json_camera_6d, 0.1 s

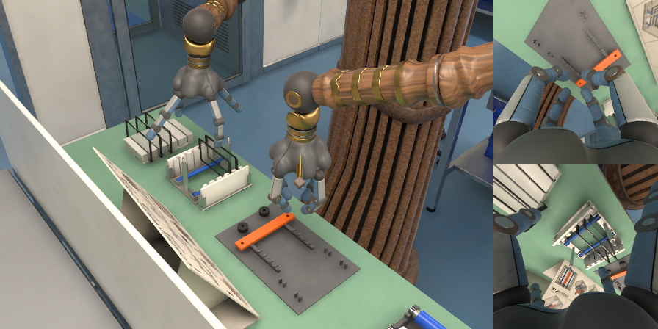R -134 -104 1403, -7 82 56, 63 48 -62, 166, tips 0 -93 179, 143 0 160, 0 93 179, -146 0 158. L 112 81 1163, 1 79 62, -77 40 -50, 37, tips 0 28 179, 28 0 179, 0 -28 178, -28 0 179. Base. Camera 928, 0 -79 -62
{"right": {"position": [-0.134, -0.104, 1.403], "rotation": [0.775, -0.306, 0.553, 0.628, 0.476, -0.616], "gripper": 0.166, "thumb": [0.000, -0.093, 0.179], "index": [0.143, 0.000, 0.160], "middle": [0.000, 0.093, 0.179], "ring": [-0.146, 0.000, 0.158]}, "left": {"position": [0.112, 0.081, 1.163], "rotation": [0.636, 0.475, -0.608, -0.772, 0.398, -0.497], "gripper": 0.037, "thumb": [0.000, 0.028, 0.179], "index": [0.028, 0.000, 0.179], "middle": [0.000, -0.028, 0.178], "ring": [-0.028, 0.000, 0.179]}, "base": [0.000, 0.000, 0.000]}

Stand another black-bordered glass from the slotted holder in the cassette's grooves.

{"right": {"position": [-0.173, -0.125, 1.430], "rotation": [0.778, -0.380, 0.501, 0.629, 0.481, -0.611], "gripper": 0.166, "thumb": [0.000, -0.092, 0.179], "index": [0.147, 0.000, 0.157], "middle": [0.000, 0.092, 0.179], "ring": [-0.146, 0.000, 0.158]}, "left": {"position": [0.112, 0.081, 1.163], "rotation": [0.636, 0.474, -0.609, -0.772, 0.397, -0.496], "gripper": 0.037, "thumb": [0.000, 0.028, 0.179], "index": [0.028, 0.000, 0.178], "middle": [0.000, -0.028, 0.178], "ring": [-0.029, 0.000, 0.179]}, "base": [0.000, 0.000, 0.000]}
